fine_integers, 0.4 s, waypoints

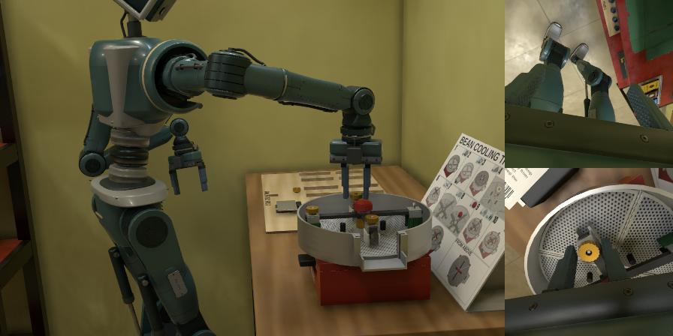R 298 -582 176, -1 0 -100, 67 -74 -1, 33. L 227 156 37, 0 -24 -97, 44 -87 22, 110. Base. Camera -527 -1516 549, 50 83 -24, 85 -52 -5
29770,-58223,17626,-29252,-11307,165,3317,22734,15586,3669,28305,6540,-771,11000,0,0,0

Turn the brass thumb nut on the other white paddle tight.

29738,-58235,17637,-21255,-22969,167,3317,22716,15591,3672,28306,6540,-770,11000,1,7,0
